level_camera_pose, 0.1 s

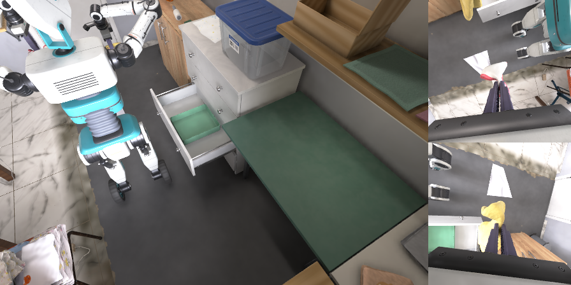R -687 826 1368, -15 94 30, -42 -34 84, 7. L -1007 728 1174, 0 100 0, 32 1 -95, 5. Base. Camera 1452, -3 81 58, 100 4 0
R328706592485594530458466584007 L248682544500600500532501405005 B500500500

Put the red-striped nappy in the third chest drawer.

R328706592485594531458466584005 L248682543500600501532501405000 B503500497
